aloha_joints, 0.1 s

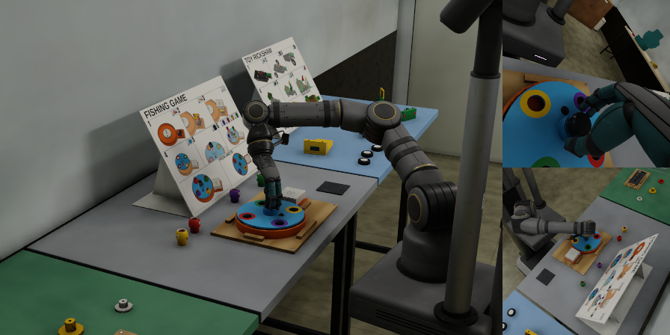R joints -140 -59 -97 79 -22 96 -99, 431 111 69, 0 1 -100, -75 66 0, 42, tips 13 12 104, 21 67 105, 5 67 105. Torso joints 369. Base. Camera -413 1419 761, 53 -77 -36, -82 -57 0
[-2.449, -1.032, -1.692, 1.387, -0.379, 1.678, -1.735, 0.52, 0.013, 0.012, 0.104, 0.021, 0.067, 0.105, 0.005, 0.067, 0.105, 0.369, 0.000, 0.000, 0.000]

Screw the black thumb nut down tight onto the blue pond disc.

[-2.517, -1.040, -1.709, 1.327, -0.404, 1.768, -1.821, 0.52, 0.012, 0.012, 0.104, 0.021, 0.067, 0.105, 0.005, 0.066, 0.105, 0.369, 0.000, 0.000, 0.000]
